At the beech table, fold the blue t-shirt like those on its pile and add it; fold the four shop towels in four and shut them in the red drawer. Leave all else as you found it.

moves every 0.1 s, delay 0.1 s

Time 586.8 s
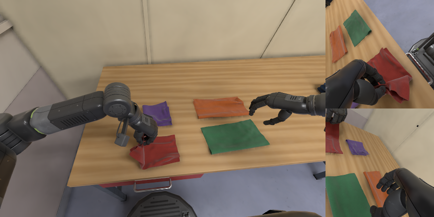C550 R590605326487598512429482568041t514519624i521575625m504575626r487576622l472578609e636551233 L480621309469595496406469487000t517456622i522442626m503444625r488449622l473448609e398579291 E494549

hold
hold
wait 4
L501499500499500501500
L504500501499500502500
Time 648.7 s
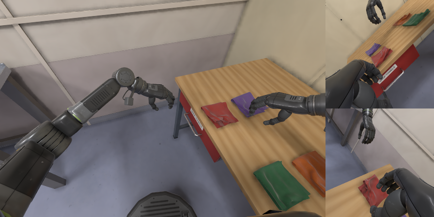C550 R590605326487598512429482568041t514519624i521575625m504575626r487576622l472578609e636551233 L500622352524597502403524492046t515483624i521423625m504423625r487422622l472420609e416592294 E494549

B497502517
B498501510
hold
hold
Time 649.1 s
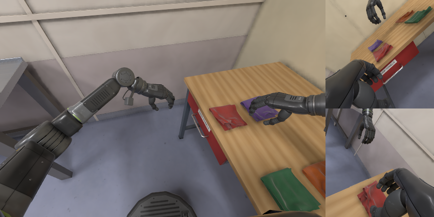C550 R590605326487598512429482568041t514519624i521575625m504575626r487576622l472578609e636551233 L500622352524597502403524492046t515483624i521423625m504423625r487422622l472420609e416592294 E494549

hold
hold
hold
E495502
E473506
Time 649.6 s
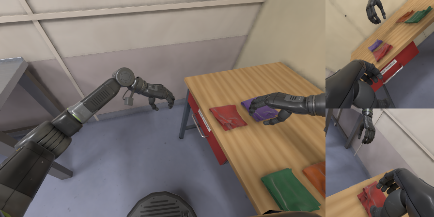C550 R590605326487598512429482568041t514519624i521575625m504575626r487576622l472578609e636551232 L500622352524597502403524492046t515483624i521423625m504423625r487422622l472420609e416592294 E494549

E442512
E414517
E404519
E415517
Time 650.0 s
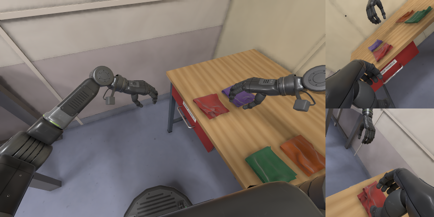C553 R569604343485598510417482553041t514519624i521575625m504575626r487576622l472578609e633550260 L476621351523597507407524473046t515483624i521423625m504423625r487422622l472420610e405591277 E483551

E445511
hold
hold
hold
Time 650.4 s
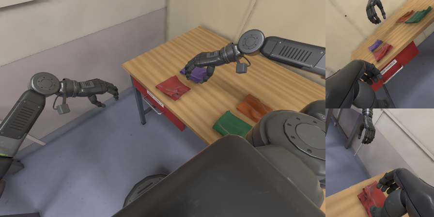C556 R534603359483598505405482527041t514519624i521575625m504575626r487576622l472578609e619549298 L443620340520597513418524447046t515483624i521423625m504423625r487422622l472420609e396590249 E466554

hold
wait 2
L500500499
R499504499e499499501 L500504499e504510501
R499512499e498502502 L500513499e507524502
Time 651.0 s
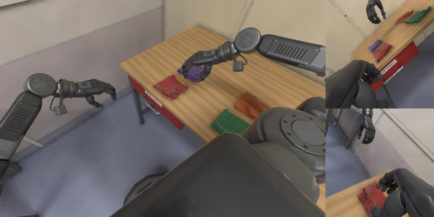C556 R533603359483598505405482526041t514519624i521575625m504575626r487576622l472578609e618549299 L442620339520597514419524447046t515483624i521423625m504423625r487422622l472420610e396590248 E466554

R499521499e497508502 L500522499e508535502
R499526500e497512503 L499527500e508538502
R499527500500500500500e497513503 L499527500e506536503
R500523499e497514502 L499524500e503532503
